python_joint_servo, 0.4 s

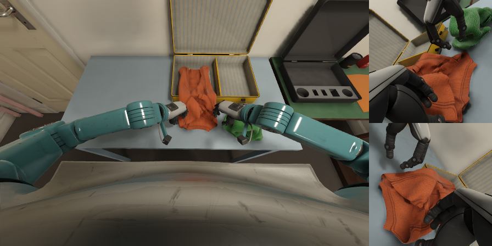R joints 27 57 -53 137 26 -60 35, 367 -152 74, 7 4 -100, 80 59 8, 30, tips 15 24 124, 21 69 126, 4 69 125. L joints 42 34 -71 130 19 -73 41, 362 26 74, 6 -5 -100, -74 67 -8, 24, tips 15 -27 124, 21 -66 125, 4 -66 126. Torso joints 302. Base. Head 1 66. Camera 130 1 554, 41 0 -91, 1 -100 0
right.servo_j([0.478, 0.991, -0.921, 2.398, 0.449, -1.050, 0.606])
right.gripper.move(0.030)
right.move_thumb(0.015, 0.024, 0.124)
right.move_index(0.021, 0.069, 0.126)
right.move_middle(0.004, 0.069, 0.125)
left.servo_j([0.738, 0.588, -1.234, 2.275, 0.324, -1.274, 0.710])
left.gripper.move(0.024)
left.move_thumb(0.015, -0.027, 0.124)
left.move_index(0.021, -0.066, 0.125)
left.move_middle(0.004, -0.066, 0.126)
torso.move(0.302)
base.move(0.000, 0.000, 0.000)
head.move(0.011, 1.151)

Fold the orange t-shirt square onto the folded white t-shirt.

right.servo_j([0.312, 0.877, -0.905, 2.417, 0.097, -1.169, 0.844])
right.move_thumb(0.016, 0.024, 0.124)
left.servo_j([0.598, 0.507, -1.258, 2.267, 0.017, -1.377, 0.894])
left.move_index(0.021, -0.067, 0.125)
left.move_middle(0.004, -0.067, 0.125)
